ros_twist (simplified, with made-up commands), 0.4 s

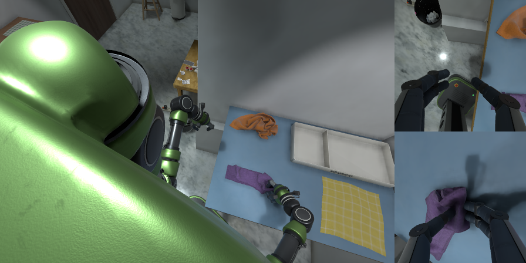R 446 -117 21, 20 28 -94, -55 -77 -34, 15, tips 0 -17 146, 12 15 147, -12 15 146. L 418 334 152, 17 0 -98, 48 -87 8, 40, tips 0 29 146, 12 -28 146, -12 -28 146. Base. Head 44 62. Camera 78 46 942, 34 33 -88, 70 -72 0

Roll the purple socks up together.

right_twist: {linear: {x: 0.005, y: 0.007, z: 0.000}, angular: {x: 0.00, y: 0.00, z: 0.00}}
right_gripper: {position: 0.007}
right_thumb: {thumb_x: 0.000, thumb_y: -0.005, thumb_z: -0.002}
right_index: {index_x: 0.000, index_y: -0.013, index_z: 0.001}
right_middle: {middle_x: 0.000, middle_y: -0.010, middle_z: 0.000}
left_twist: {linear: {x: -0.001, y: 0.000, z: 0.000}, angular: {x: 0.00, y: 0.00, z: 0.00}}
left_gripper: {position: 0.039}
left_thumb: {thumb_x: 0.000, thumb_y: 0.000, thumb_z: 0.000}
left_index: {index_x: 0.000, index_y: 0.000, index_z: 0.000}
left_middle: {middle_x: 0.000, middle_y: 0.000, middle_z: 0.000}
cmd_vel: {linear: {x: 0.000, y: 0.000}, angular: {z: 0.000}}
head: {pan: 0.00, tilt: 0.00}
